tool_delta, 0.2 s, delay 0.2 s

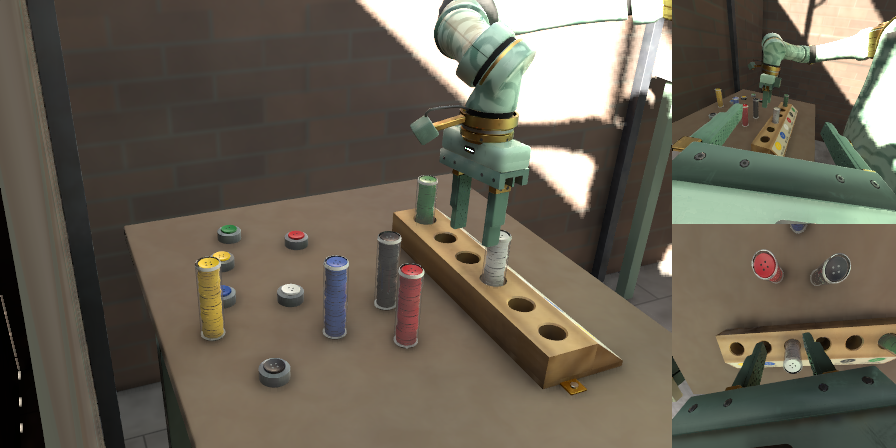R 186 421 800, -2 100 -8, -51 6 86, 52. L 435 293 571, -60 7 80, 80 10 59, 110. Base. Camera 562, 1 46 89, 100 -2 0

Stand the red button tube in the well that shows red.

R571498507496529491500 L500500500
